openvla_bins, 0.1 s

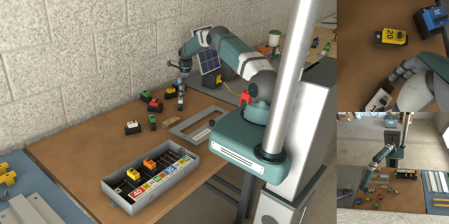R 69 -91 1603, -7 99 -12, 6 12 99, 56, tips 15 11 124, 21 82 125, 4 82 125. Base. Camera 1588, 2 -86 -50

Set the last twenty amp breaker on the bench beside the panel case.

128 124 123 143 128 135 154 128 128 128 128 128 128 128 128 128 128 128 128
